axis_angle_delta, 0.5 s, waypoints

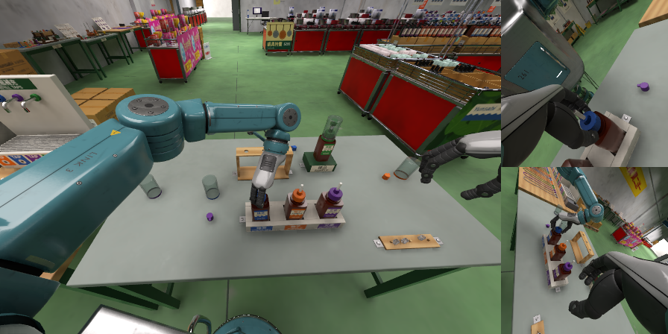R 437 -311 1093, 0 0 -100, 57 82 0, 44, tips 14 17 124, 24 76 125, 6 76 126. L 444 47 942, 0 0 -100, 99 -12 0, 31, tips 15 -23 124, 24 -70 126, 6 -68 125. Base. Head 12 45. Camera 157 17 1341, 70 15 -70, 21 -98 0

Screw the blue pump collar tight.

right position: 0.0 0.0 0.0; gripper: 4.5; thumb: 0.0 0.0 0.0; index: 0.1 0.0 0.0
left position: 0.0 0.1 0.0; rotation: 0.00 0.00 1.00 52.5; gripper: 4.1; thumb: 0.0 0.4 0.0; index: 0.0 -0.4 0.0; middle: 0.0 -0.6 0.0
base: 0.0 0.0 0.0
